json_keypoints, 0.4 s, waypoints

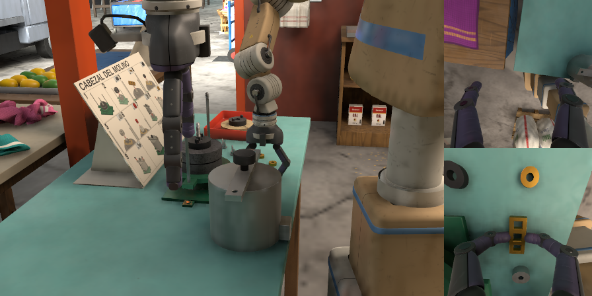R 265 -304 -2, 0 0 -100, -98 19 0, 21, tips 0 -20 129, 0 18 129. L 392 339 328, 0 0 -100, 0 -100 0, 126, tips 0 75 146, 0 -74 147. Base. Camera 327 846 522, 4 -93 -36, -100 -3 -3
{"right": {"points": [265.6, -304.1, 117.7, 285.5, -308.2, -2.3, 245.2, -300.6, -2.3], "thumb": [0.0, -20.1, 129.1], "index": [0.0, 17.6, 129.5]}, "left": {"points": [392.4, 338.7, 448.5, 392.3, 265.5, 328.5, 392.2, 411.6, 328.4], "thumb": [0.0, 74.6, 146.0], "index": [0.0, -74.0, 146.6]}, "base": [0.0, 0.0, 0.000]}

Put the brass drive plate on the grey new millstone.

{"right": {"points": [266.2, -303.7, 128.4, 278.8, -306.4, 8.4, 253.2, -301.5, 8.4], "thumb": [0.0, -12.7, 126.0], "index": [0.0, 6.6, 124.6]}, "left": {"points": [392.2, 338.8, 448.5, 392.1, 265.6, 328.6, 392.0, 411.7, 328.4]}, "base": [0.1, -0.1, 0.000]}
